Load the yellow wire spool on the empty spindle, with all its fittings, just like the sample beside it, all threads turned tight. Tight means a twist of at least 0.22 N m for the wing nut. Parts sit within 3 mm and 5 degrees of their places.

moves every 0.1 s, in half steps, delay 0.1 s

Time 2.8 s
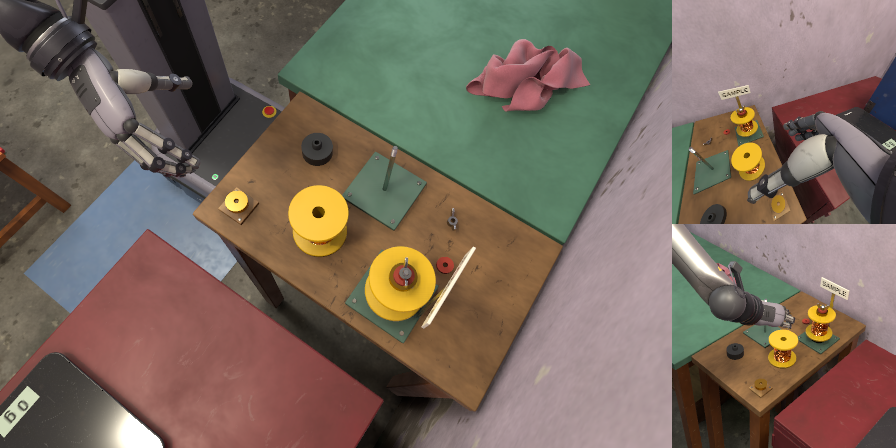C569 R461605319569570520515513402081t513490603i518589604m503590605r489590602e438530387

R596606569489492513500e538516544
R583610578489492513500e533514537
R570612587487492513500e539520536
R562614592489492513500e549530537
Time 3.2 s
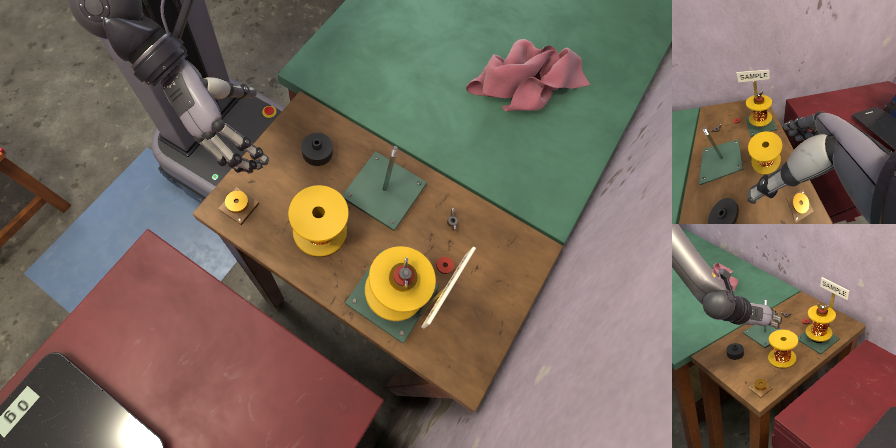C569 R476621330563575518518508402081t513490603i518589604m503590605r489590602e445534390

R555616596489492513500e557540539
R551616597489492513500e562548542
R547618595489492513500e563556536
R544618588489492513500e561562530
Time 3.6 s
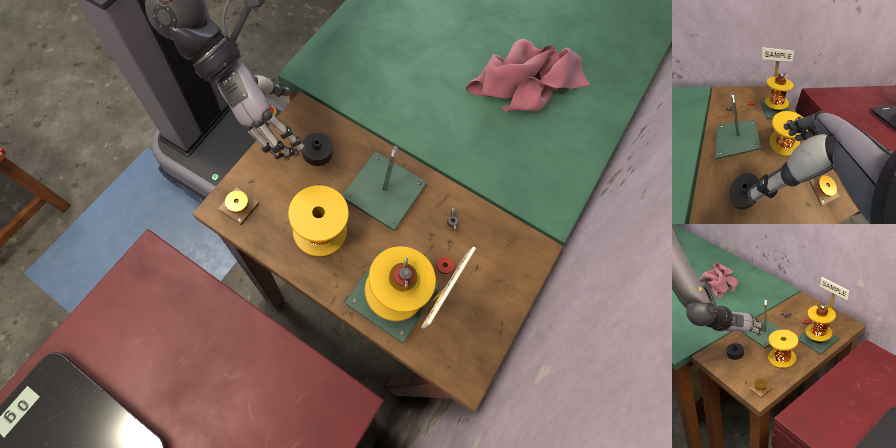C569 R485638344557581516522503403081t513490603i518589604m503590605r489590602e453540392

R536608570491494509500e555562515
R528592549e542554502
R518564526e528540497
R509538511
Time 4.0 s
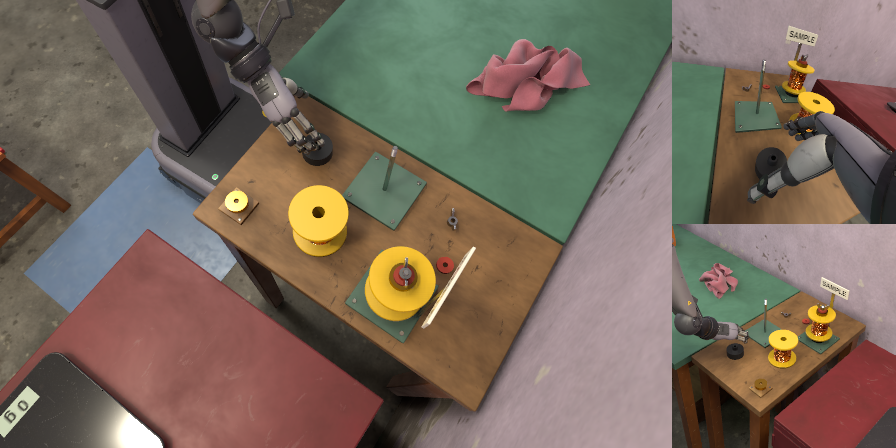C569 R491654355552584513525500403081t513490603i518589604m503590605r489590602e461549392

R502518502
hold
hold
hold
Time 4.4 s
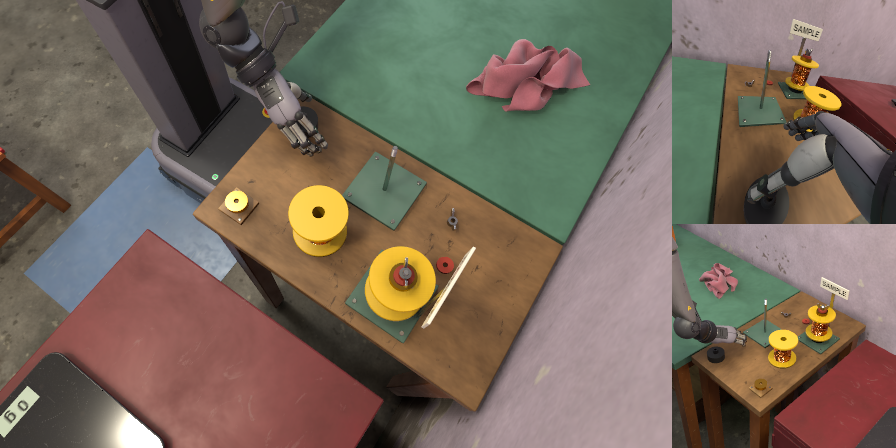C569 R492658356552584513525500403081t513490603i518589604m503590605r489590602e463552390

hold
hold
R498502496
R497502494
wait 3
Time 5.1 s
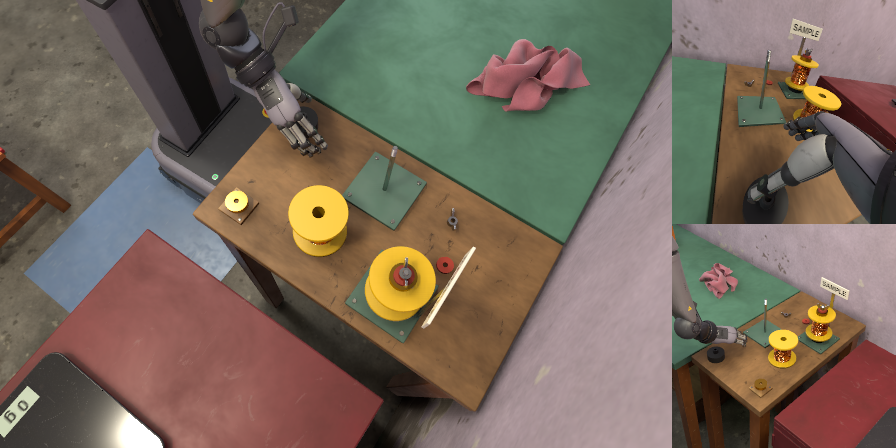C569 R492658356552584513525500403081t513490603i518589604m503590605r489590602e463553389

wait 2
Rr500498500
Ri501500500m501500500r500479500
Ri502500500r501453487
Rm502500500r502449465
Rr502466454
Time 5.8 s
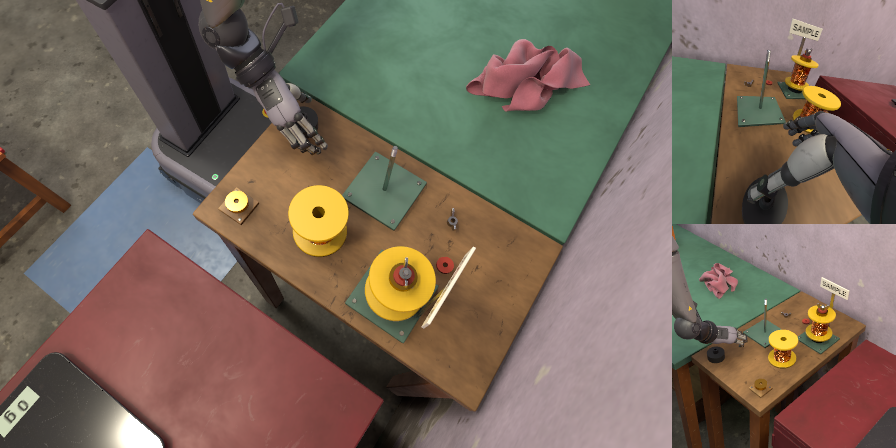C569 R492658356552584513525500403081t513490603i519589604m504590605r490568602e463553389

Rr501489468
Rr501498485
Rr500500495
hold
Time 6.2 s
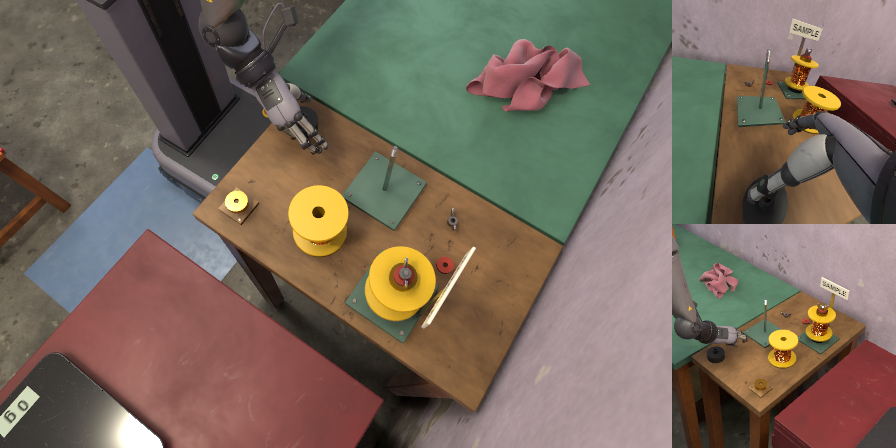C569 R492658356552584513525500403081t513489603i520589604m505590605r491534558e463553389

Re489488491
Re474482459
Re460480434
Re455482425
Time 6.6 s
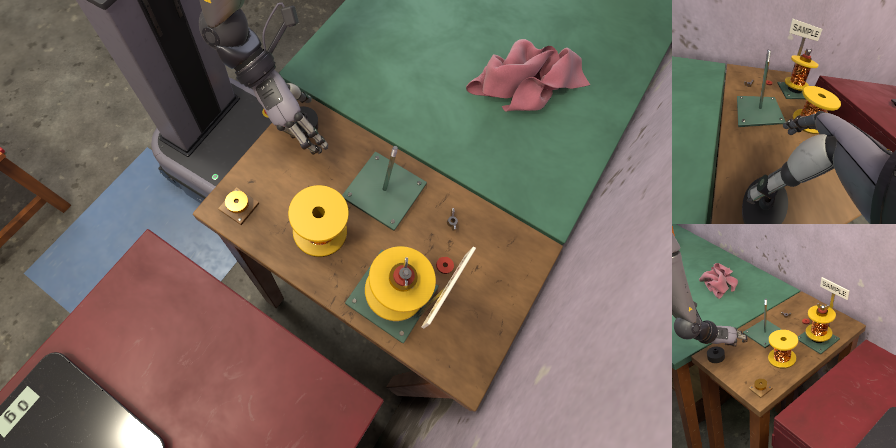C569 R492658356552584513525500403081t513489603i520589604m505590605r491534555e461552386

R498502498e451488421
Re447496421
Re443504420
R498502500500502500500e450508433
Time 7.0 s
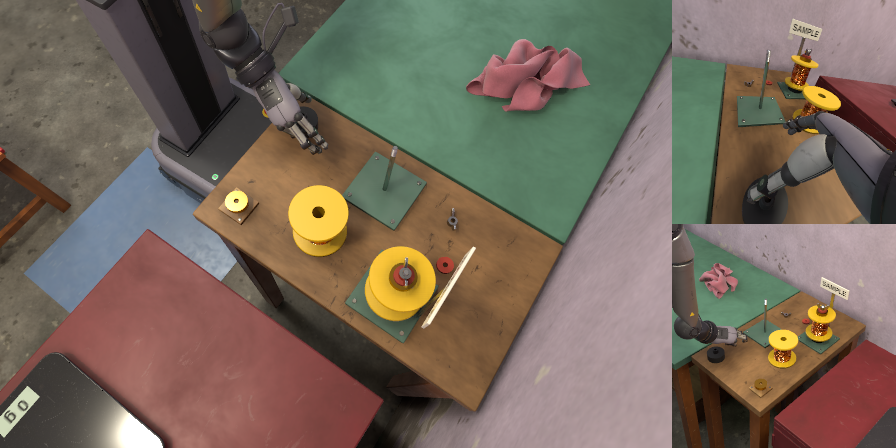C569 R492658356552584513525500403081t513489603i520589604m505590605r491534555e453550371

R495498510500510500500e477502470
R492496521502522500500
R489494533502534502500
R486496541500542502500
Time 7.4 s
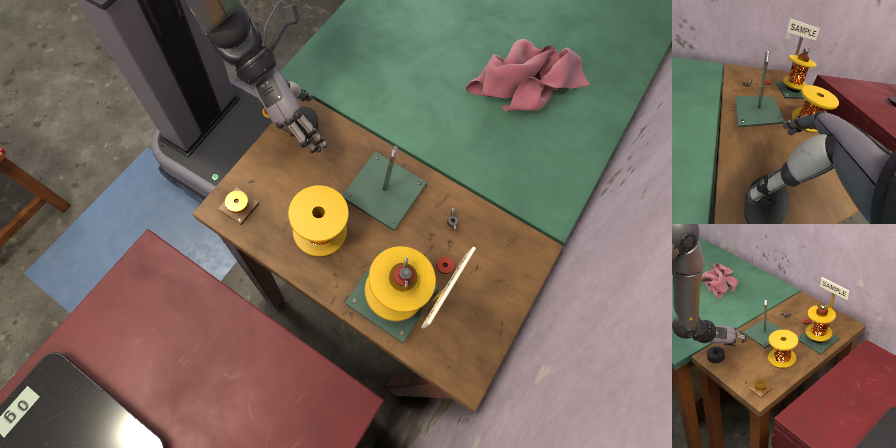C569 R491657357553584511521500402081t513489603i520589604m505590605r491534555e446551362

R484498543500546502500
R484500543500548502500
R484500541500550502500
R486500537500548502500
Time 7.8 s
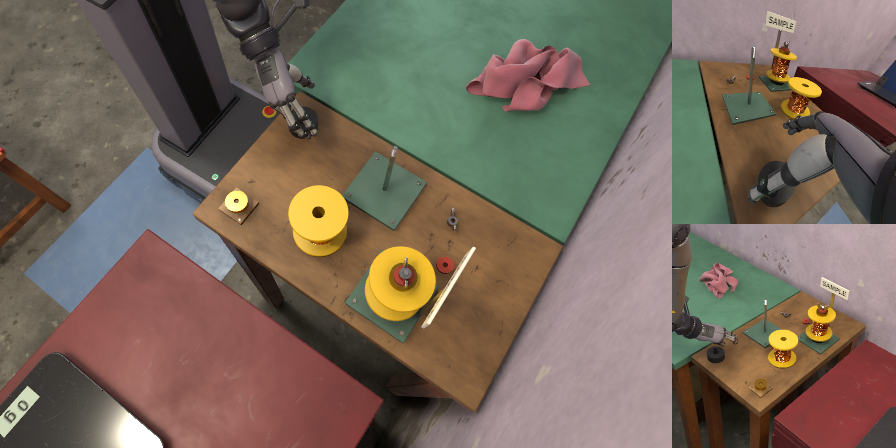C569 R490656363553585499498500400081t513489603i520589604m505590605r491534555e451551369

R487502535500538502500
R489502529500526502500
R490504519
R495502508500508500500
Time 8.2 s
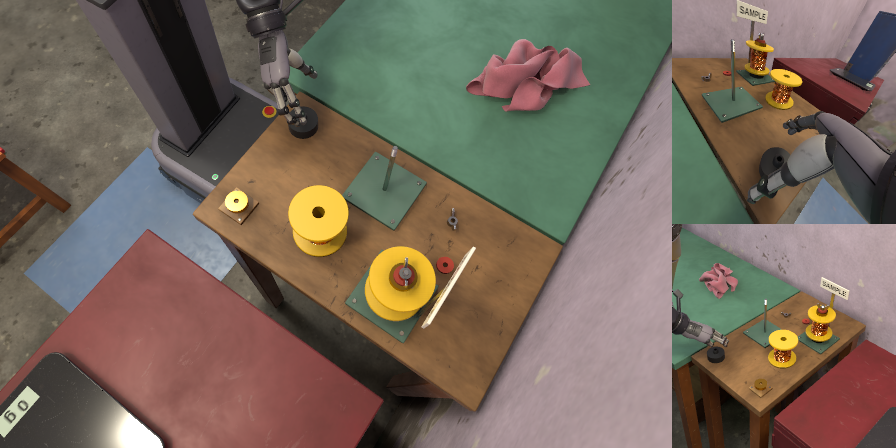C569 R488656368551585488476500403081t513489603i520589604m505590605r491534555e456551375

hold
R498502500
hold
hold
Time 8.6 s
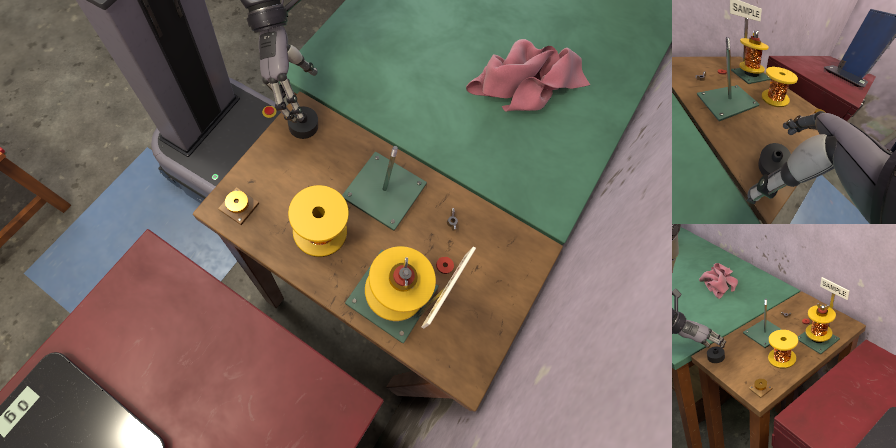C569 R488656369550585486473500404081t513489603i520589604m505590605r491534555e457552376

R494522483
R489542471
R487558465
R489564469
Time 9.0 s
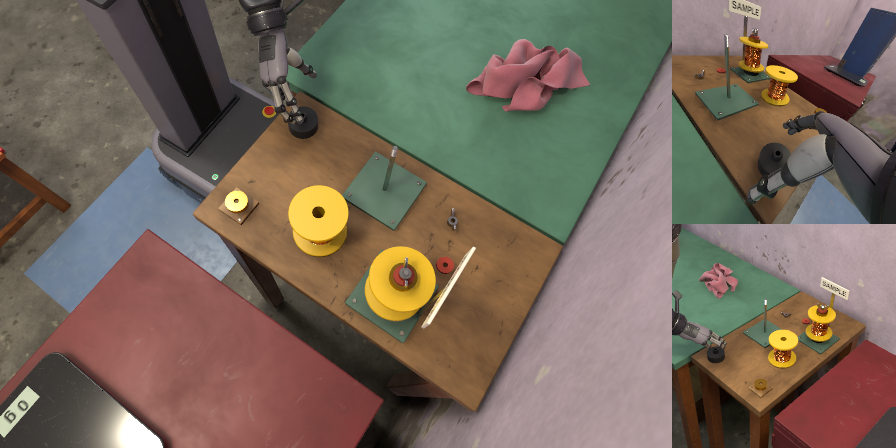C569 R487658368550585486473500404081t513489603i520589604m505590605r491534555e457553375

R492562479
R493554487
R495538493
R496522496
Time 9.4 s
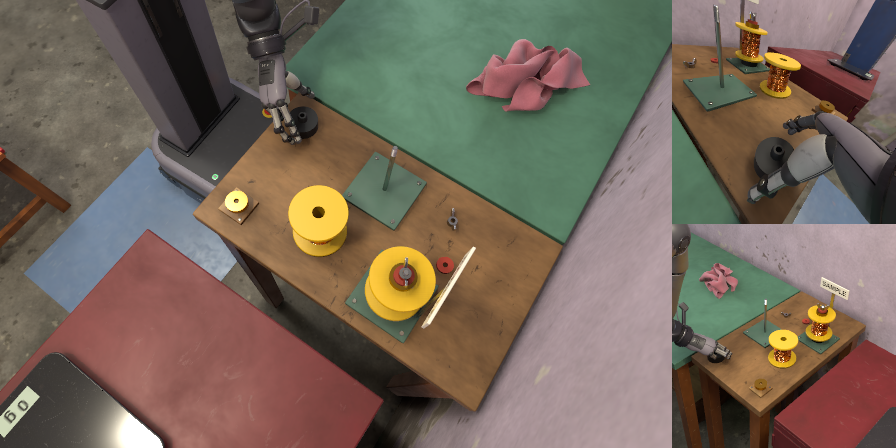C569 R486667365550585486473500404081t513489603i520589604m505590605r491534555e461562373

hold
hold
hold
hold
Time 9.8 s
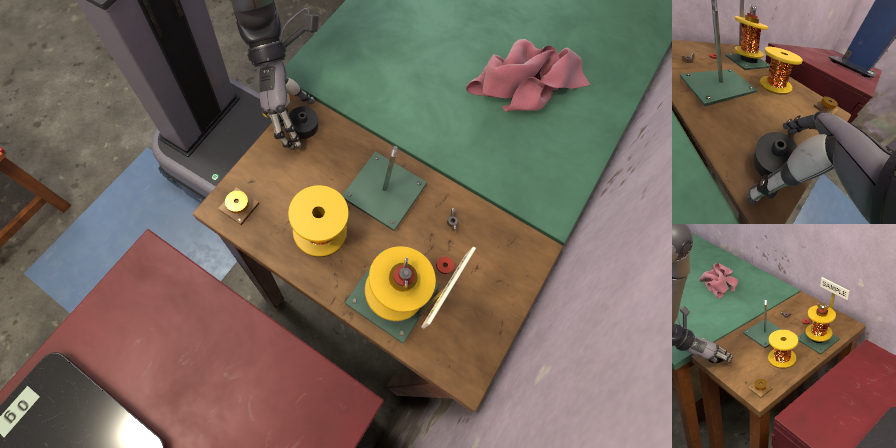C569 R486670364550585486473500404081t513489603i520589604m505590605r491534555e462564372

Rt500505501i500492501m500495500
hold
Rm500495500
Rt500506500i500495500m500495500
Rt500506500i500495500m500495500
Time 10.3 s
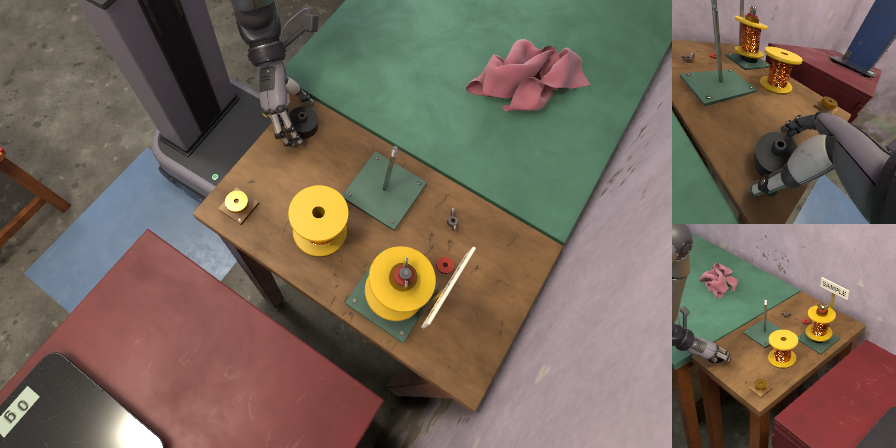C569 R486670364550585486473500404076t513494604i520581605m505585605r491534555e462564372

Rt500506500i500495500m500495500
Rt500506500i500495500m500495500
Rt500506500i500495500m500495500
Rt500506500i500495500m500495500
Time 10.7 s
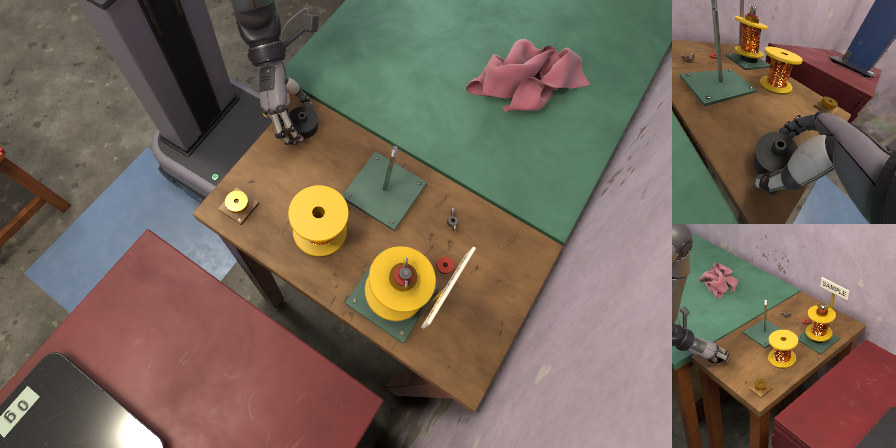C569 R486670364550585486473500404062t513502604i520575605m505578605r491534555e462564372

Rt500506500i500495500m500495500
Rt500505500i500495500m500495500
Rt500501500i500495500m500495500
Ri501500500m500495500
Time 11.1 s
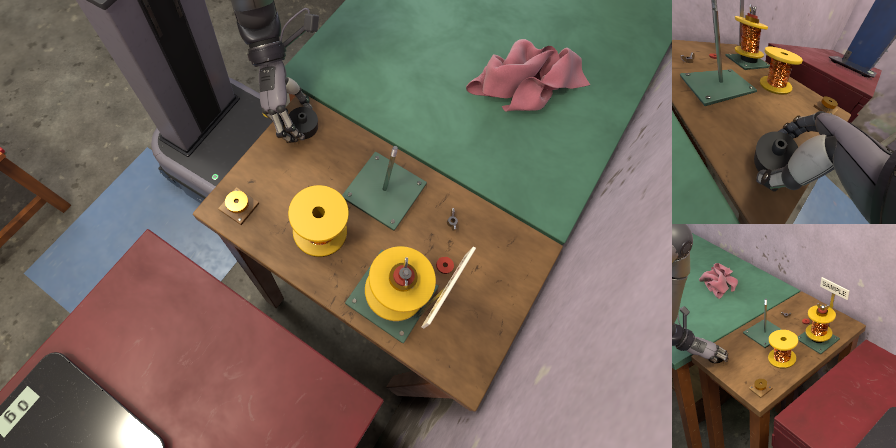C569 R486670364550585486473500404052t513507604i520570605m505572605r491534555e462564372

Rt500502500m500499500
Rt501514499i500495499m500496499r500500499
Rt501525497i499489499m500491498r500500497
Rt502531494i498485498m500487497
Rm500486497
R498492498t502530494i498484498m500485497r500500498
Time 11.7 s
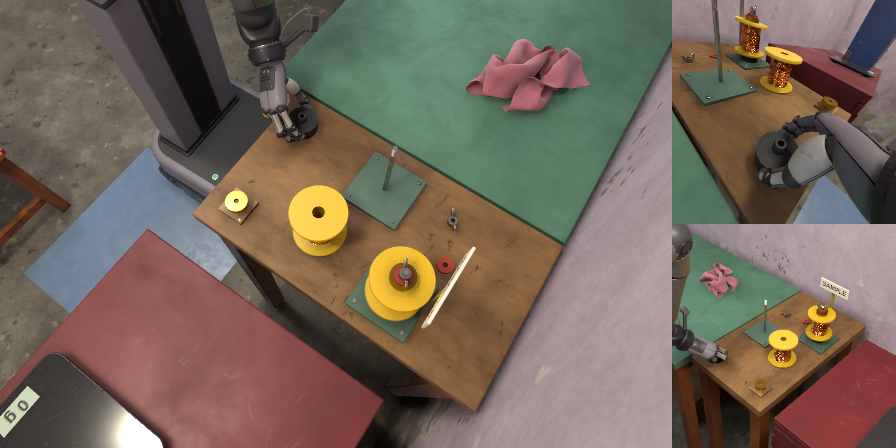C569 R486670364550585486473500404049t513509604i520569605m505571605r491534553e462564372

R498472498r500500498
R500452496r500500498
R505436492500502500500
R518428480500506500500r500500498
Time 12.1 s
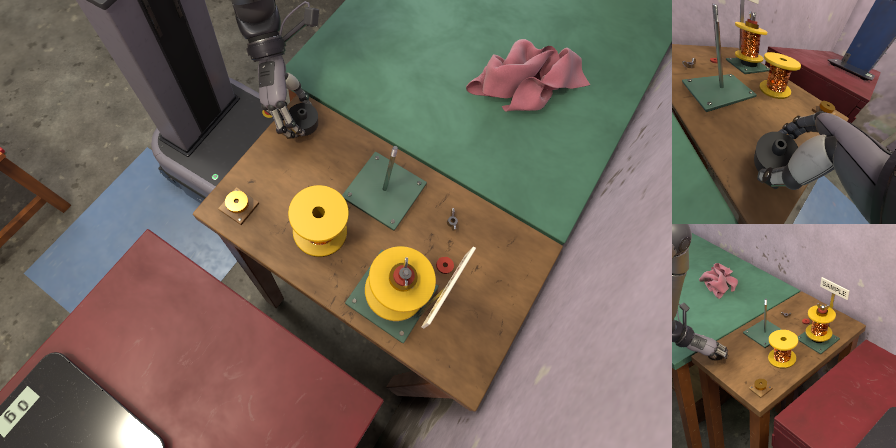C569 R486666364550585486473500404049t512508605i520569605m505570605r491534551e461561373

R540422462500512500500
R560418443500520500500
R573412432500524498500r500501498
R581410427500526498500
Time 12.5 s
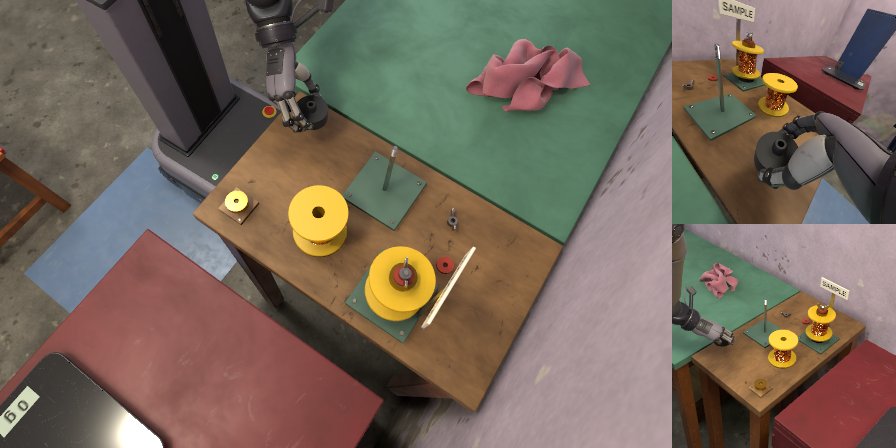C569 R492654358549585482466499406049t512508605i520569605m505570605r491534549e454551373

R583408425500526498500
R586406424500526500500
R586408422500526500500r500501499
R584414423500526500500
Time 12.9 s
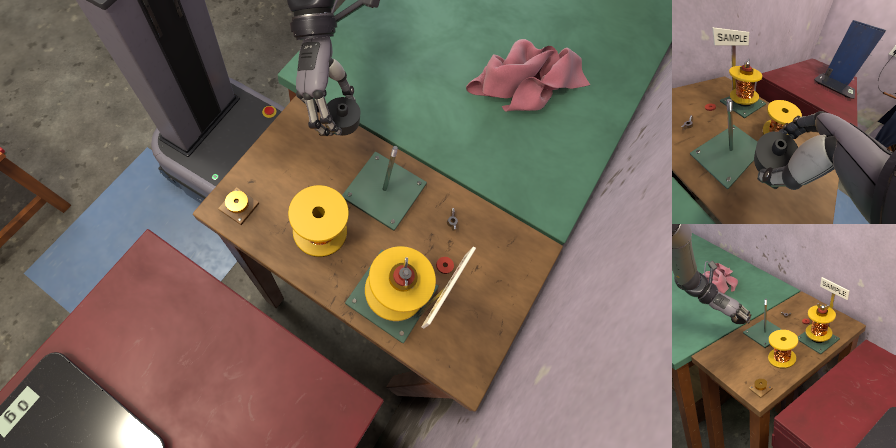C569 R505640347546585475454500411049t512508605i520569605m505570605r491535547e449546372

R577426427502522498500
R568446434500518498500
R560470441
R546492454
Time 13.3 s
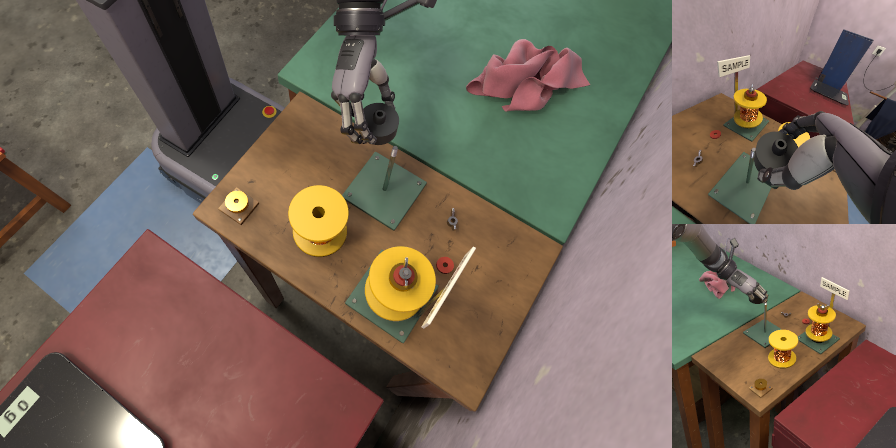C569 R517629336543585471443500418049t512508605i520569605m505570605r491536547e449548370

R531506469
R516516483500500500500
R505518492
R500518496
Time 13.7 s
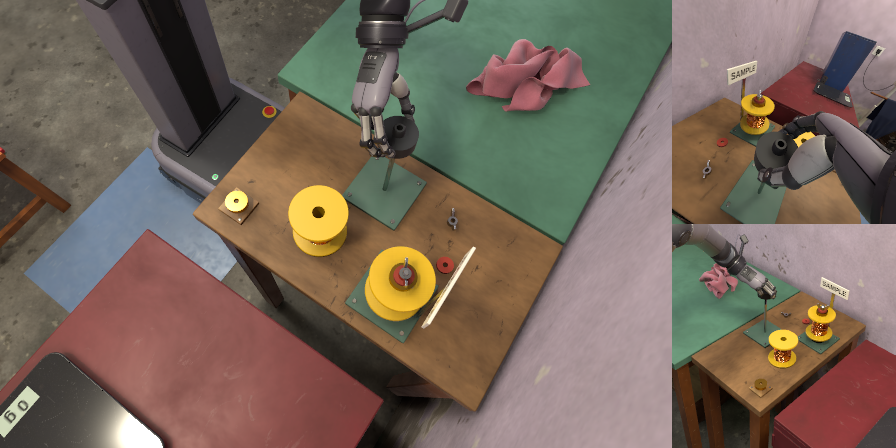C569 R523629331543585470442500418049t512508605i520569605m505570605r491536547e453552369

hold
hold
hold
hold
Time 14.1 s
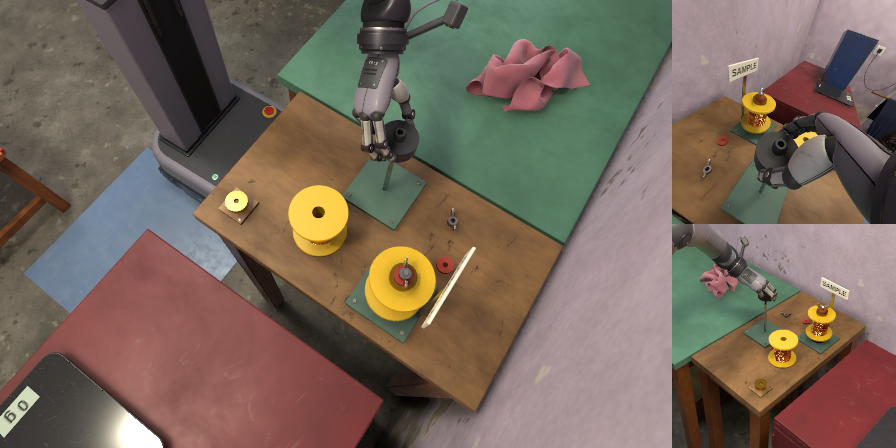C569 R523631331543585470442500418049t512508605i520569605m505570605r491536547e453554368

hold
hold
R494502499
R494502501
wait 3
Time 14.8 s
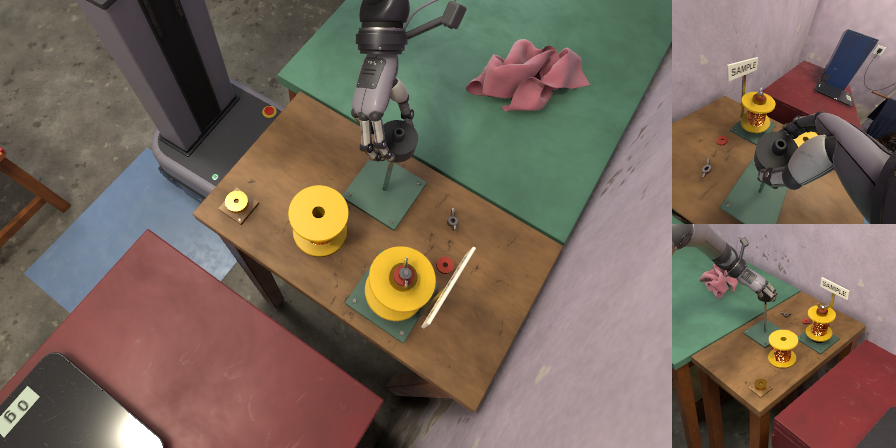C569 R522631331543585470442500418049t512508605i520569605m505570605r491536547e453554368

hold
R498506502
R498512502
R498516502
R496516500
R496512500
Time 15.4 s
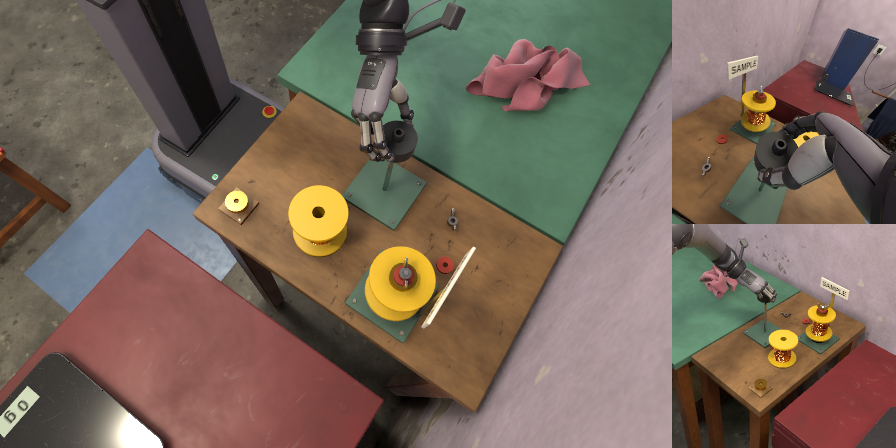C569 R523632331543585470442500418049t512508605i520569605m505570605r491536547e454554369

R496512498
R496516500
R496522500
R496532500
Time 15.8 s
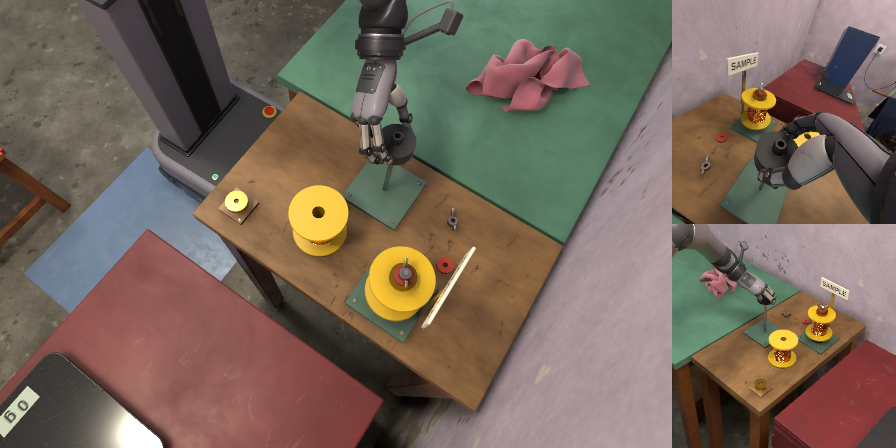C569 R522634331543585470442500418049t512508605i520569605m505570605r491536547e455555368

R496542500
R496550500
R496558500
R496572500
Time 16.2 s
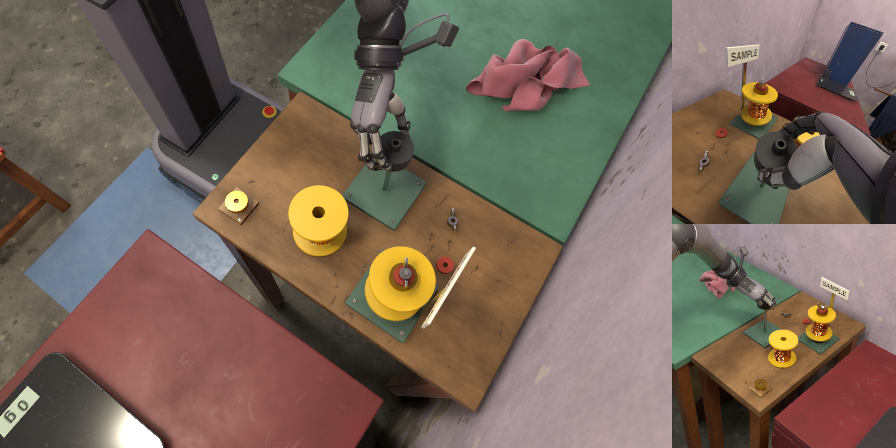C569 R522640331543585470442500418049t512508605i520569605m505570605r491536547e456558368

R496588500
R496600500
R498604500
R496594500
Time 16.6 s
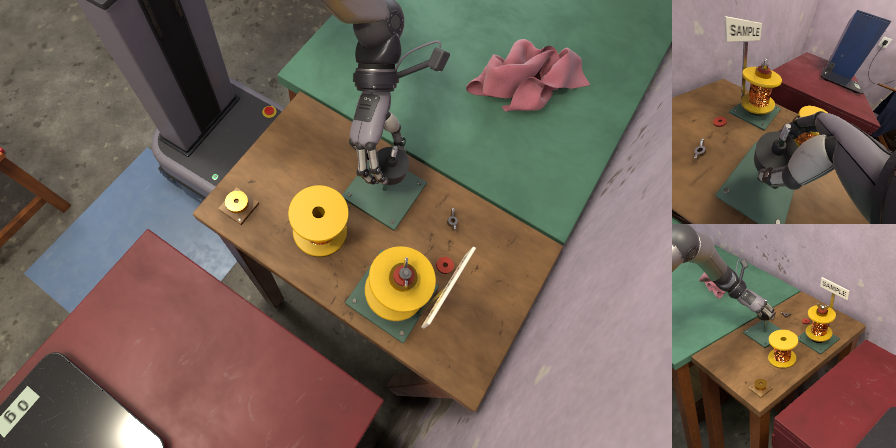C569 R522652331542585470442500418049t512508605i520569605m505570605r491536547e460566368

R496582500
R496562500
R496546500
hold
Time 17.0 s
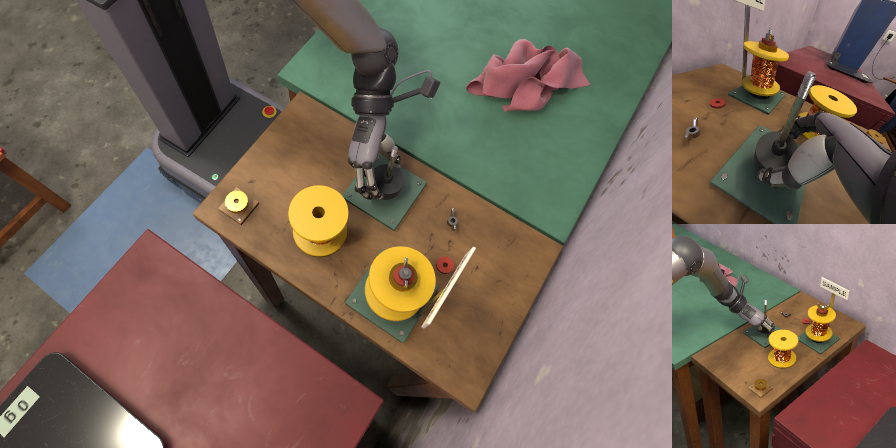C569 R522665331542585470442500418049t513508605i520569605m505570605r491536547e464576368

R496514500
hold
hold
hold
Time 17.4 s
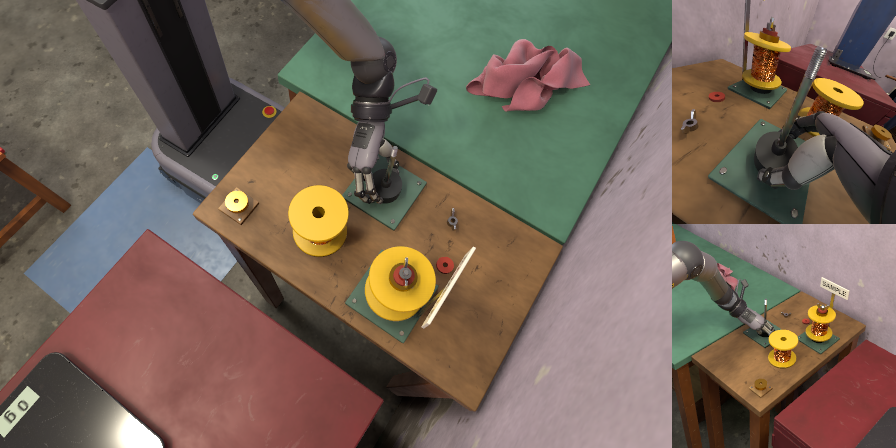C569 R522668331543585470442500418049t513508605i520569605m505570605r491536547e464578368

Rt501516498i500492499m499493499
Rt499500500i500499500m500499500
R498502500t500498500i500502500m500501500
Rt500497500i499503500m500503500
Rt500497500i499504500m500504500
Rt500492500i500507500m500508500r500499502
Rt500486499i500514500m500518500r500498505
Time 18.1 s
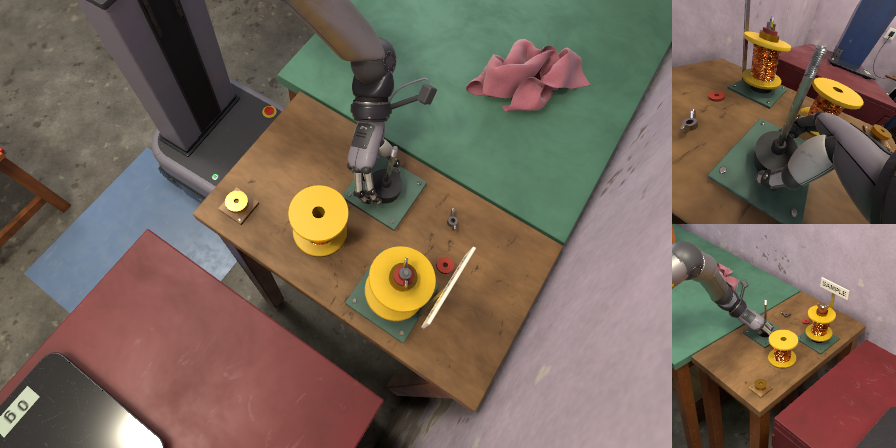C569 R522668332543585470442500418055t513505605i520572605m505573605r491536547e464579369

Rt500486498i500513500m500521499r500498506
Rm500519498r500499505
Rt500496499i500504499m500507499r500500504
Rm500497500r500500503
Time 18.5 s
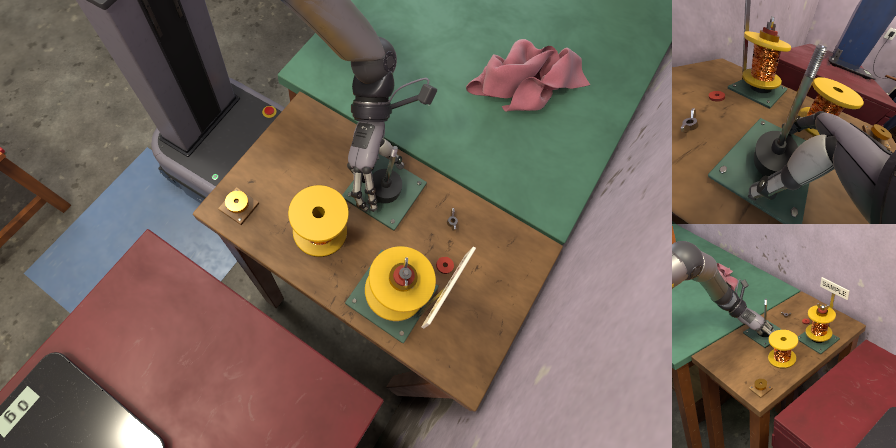C569 R522668332543585470442500418081t513491603i520587605m505594605r491534552e464579369

Rm500494501
Rm500495501
hold
hold
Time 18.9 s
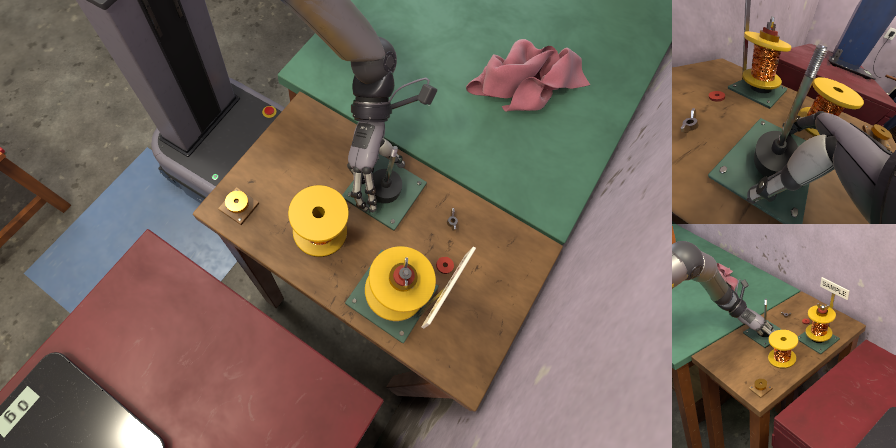C569 R522668331543585470442500418081t513489603i520589604m505591605r491534555e464579369

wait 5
R492492503
R483474508
R468448517
R456420524e480406516
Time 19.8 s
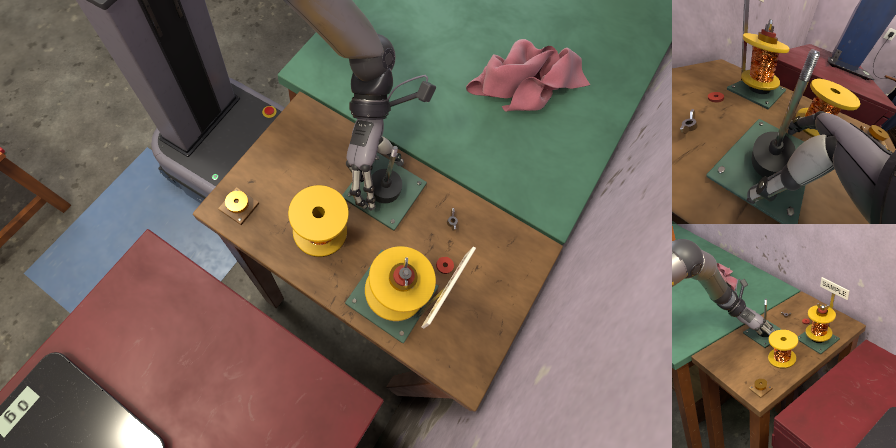C569 R521666332543585470442500418081t513489603i520589604m505590605r491534555e464577368

R441406525498500496500
R428404515495498489500
R418412500490494481500
R407424483483492472500
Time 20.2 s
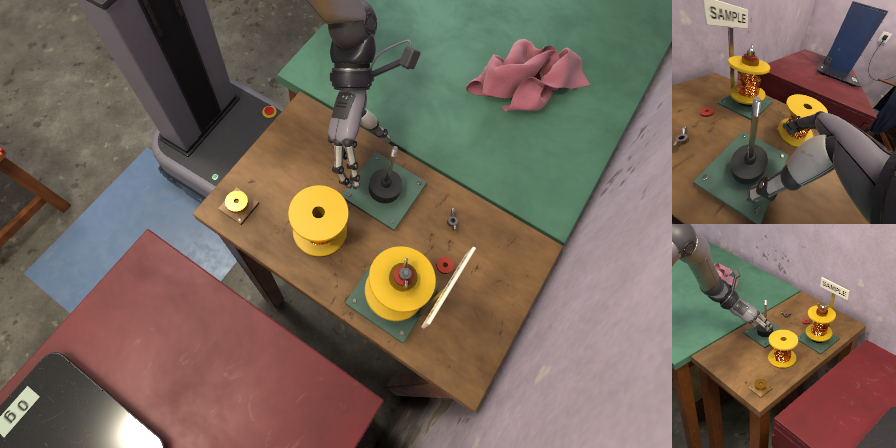C569 R513652336545584469443500418081t513489603i520589604m505590605r491534555e459562369

R402440471479490464500
R399456464478488460500
R397474460478486458500
R395494458478486458500
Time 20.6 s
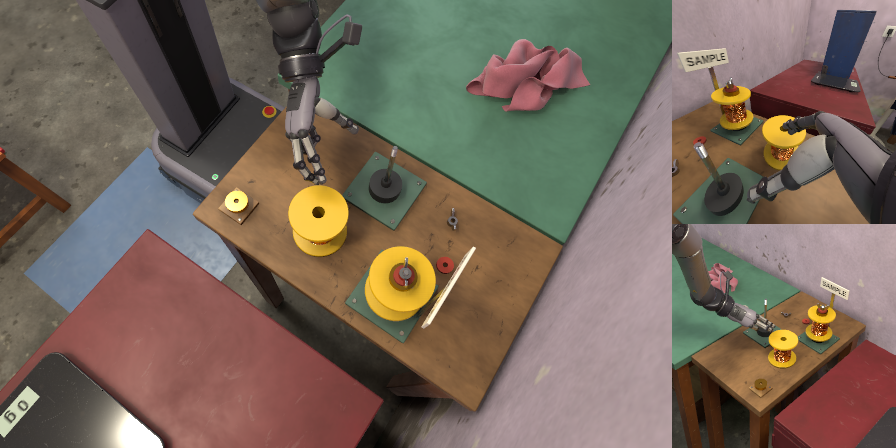C569 R499642331561570463448501415081t513489603i520589604m505590605r491534555e450549369

R398514456478486458500
R399532458478486456500
R407548461480486458500
R417558468481488462500
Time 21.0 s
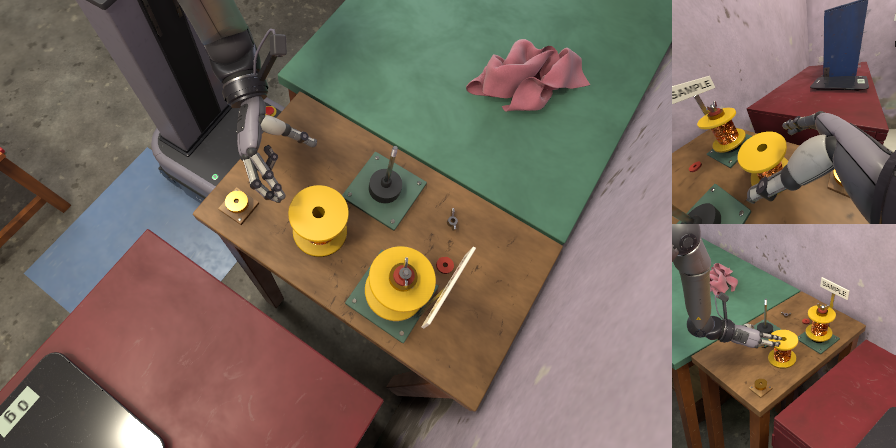C569 R484643325577550461454500411081t513489603i520589604m505590605r491534555e444551361

R434562474485490470500
R454562482
R473550489495496489500
R484534495
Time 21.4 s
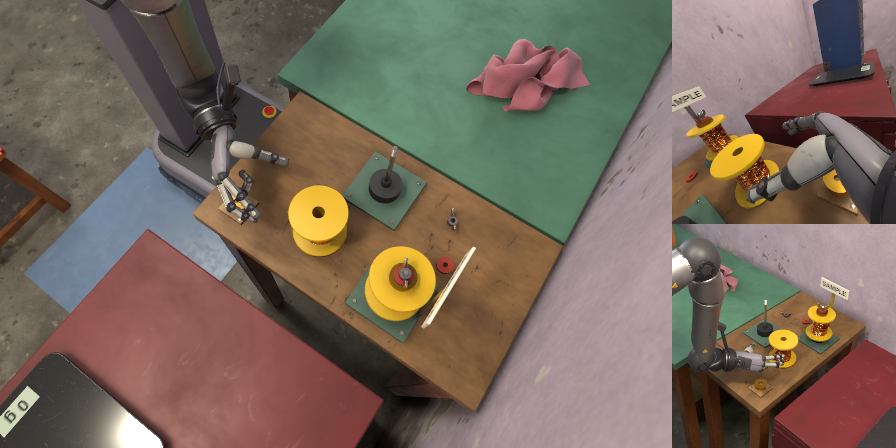C569 R475652321585535461459500409081t513489603i520589604m505590605r491534555e445565352

R492518497
hold
hold
hold
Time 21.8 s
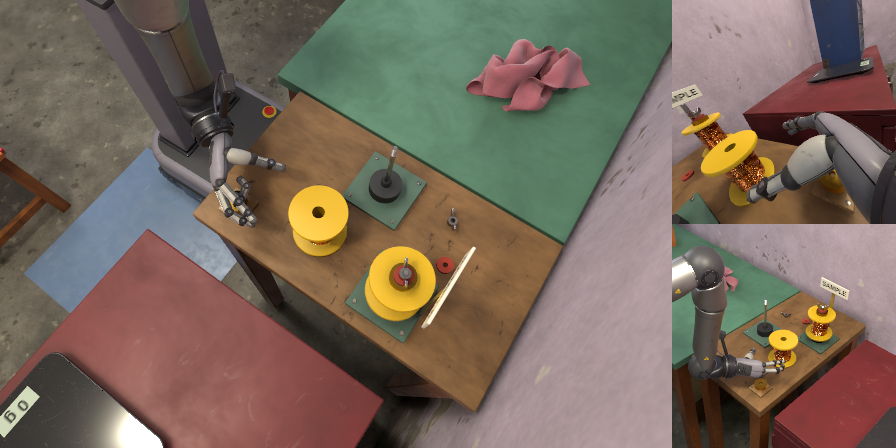C569 R474654321586534462459500409081t513489603i520589604m505590605r491534555e445570350

hold
hold
R500502498
R500504496
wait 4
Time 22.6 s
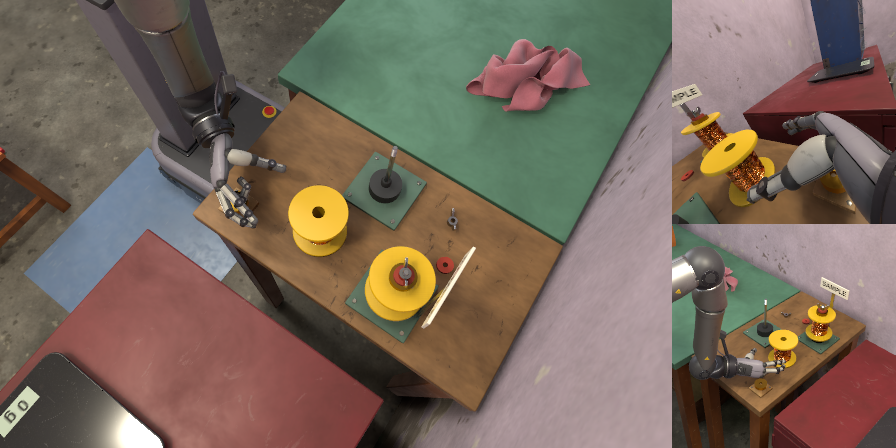C569 R474655320586534462459500409081t513489603i520589604m505590605r491534555e445571350

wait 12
R519508492
R538514485
R558522477
R569526472
R573528471
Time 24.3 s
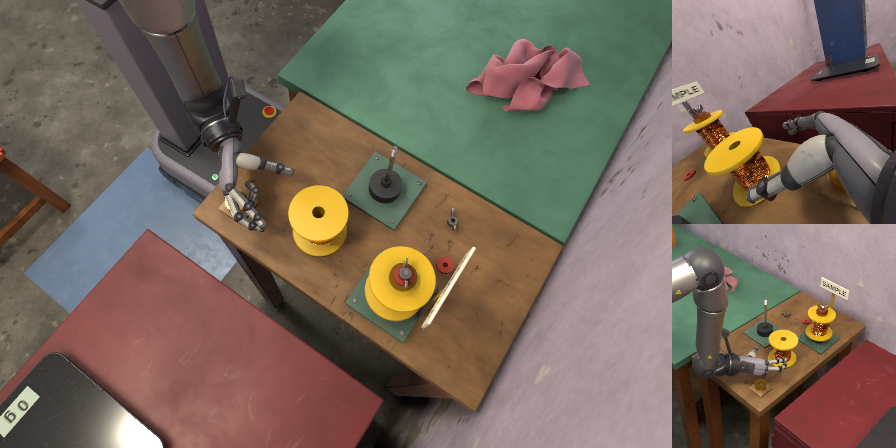C569 R478656319586534462459500409081t513489603i520589604m505590605r491534555e446572350

R571528469
R563528472
R553524475
R536518483
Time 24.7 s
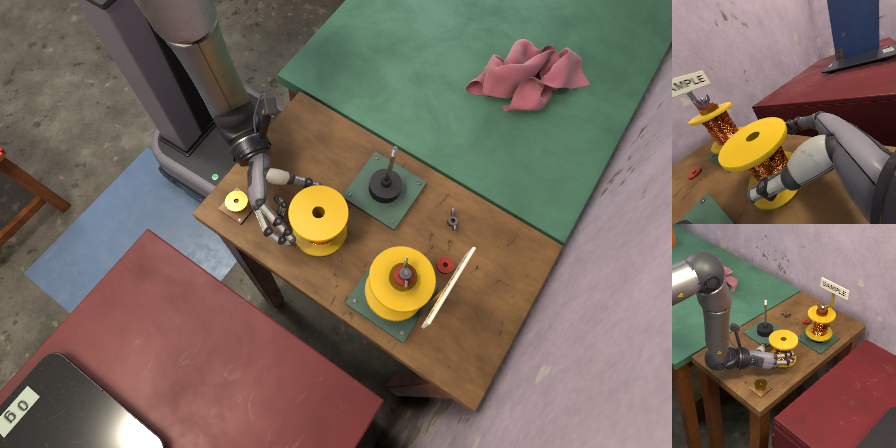C569 R489660314586534462459500409081t513489603i520589604m505590605r491534555e449576351

R519510490
hold
hold
hold
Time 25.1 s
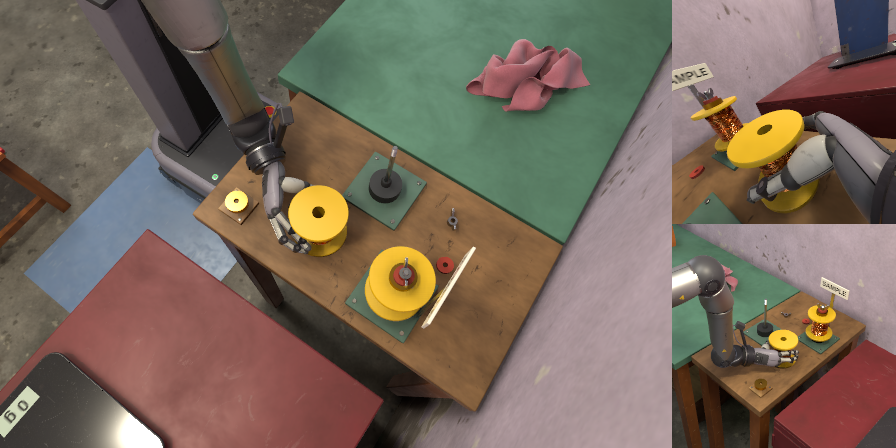C569 R494662312586534462459500409081t513489603i520589604m505590605r491534555e450579352

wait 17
Rt500510502i500495501m500495500
hold
Rt500509501i500494500m500495500
Rt500505500i500495500m500495500
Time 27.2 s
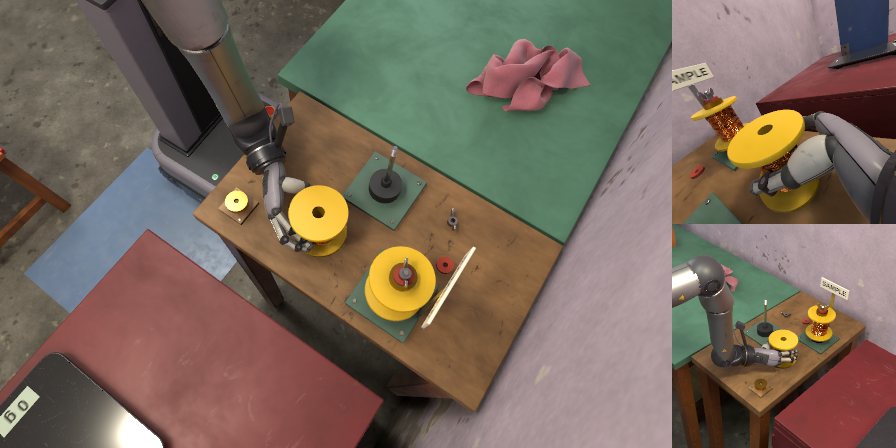C569 R494662312586534462459500409075t513497605i520584606m505586605r491534555e450579352

Rt500504500i500496500m500495500
Rt499505500i500495500m500495500
Rt499505500i500495500m500495500
Rt500505500i500495500m500495500
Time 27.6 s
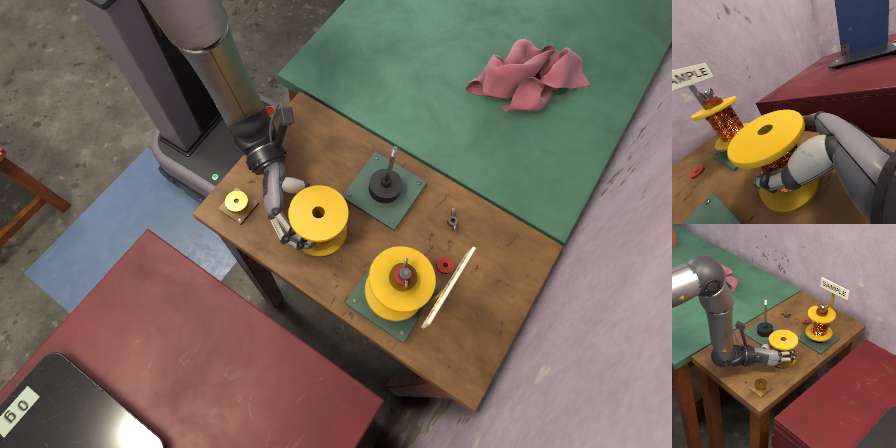C569 R494662312586534462459500409064t513503605i520578605m505580605r491534555e450579352

Rt500505500i500495500m500495500
Rt500504500i500495500m500495500
Rt500504500i500495500m500495500
Rt500499500i500495500m500495500
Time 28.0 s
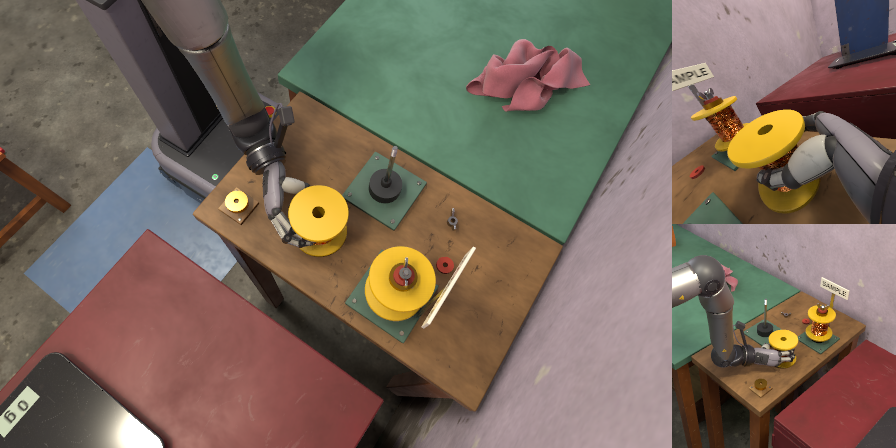C569 R494662312586534462459500409053t512507605i520572605m505574605r491534555e450579352

Ri501500500m500495500
Rm500495500
Rt500507500i500497500m500497500
Rt501519498i499491499m500493498r500500498
Rt502529495i498486499m500487497
Rt502529494i499486498m500486496r500500497
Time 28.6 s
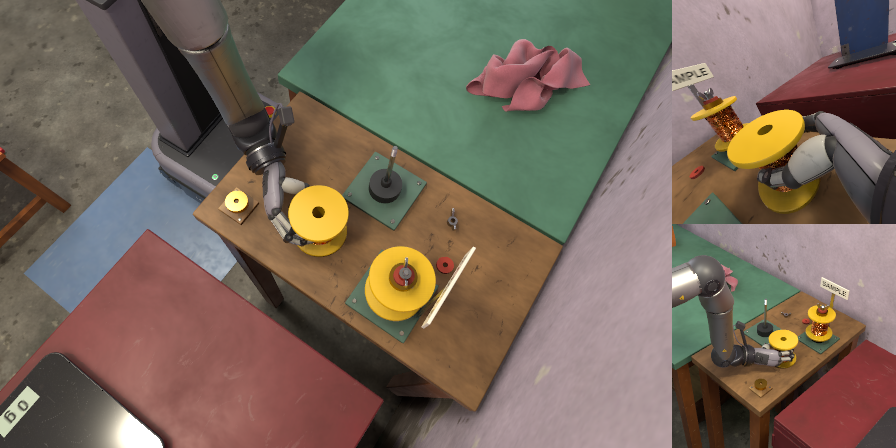C569 R494662312586534462459500409049t513509605i520570605m505570605r491534554e450579352

R498496498t502530494i499484498m500484497
R498478498r500500498
R498456500r500500498
R504432502t503530493r500500498
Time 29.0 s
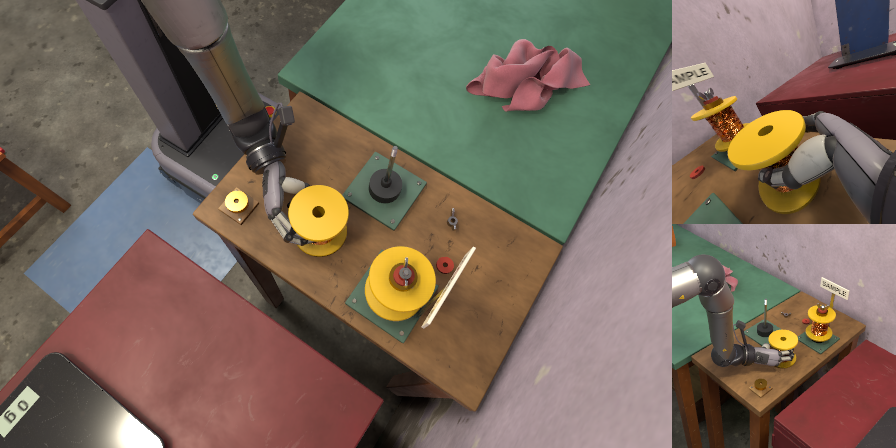C569 R494661312586535462459500409048t510509605i520568605m506569605r491534552e450578352

R511414509500498500500
R522394518500494500500t508530493m499484496r500501498
R534380525500490500500e486392545
R543370532500488498500
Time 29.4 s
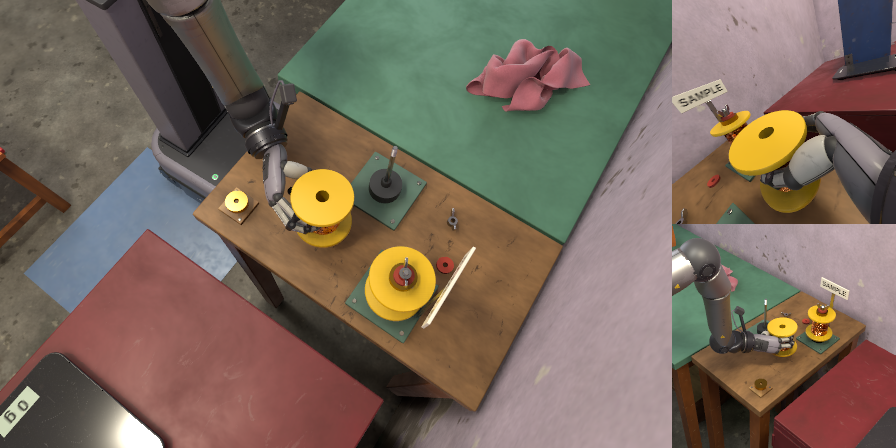C569 R497648314586535463461500408047t509509604i520568605m505570605r491534549e448568353

R551368537498488498500t508530493r500501498
R562374544498488498500
R572388551498490500500
R579412558500490500500
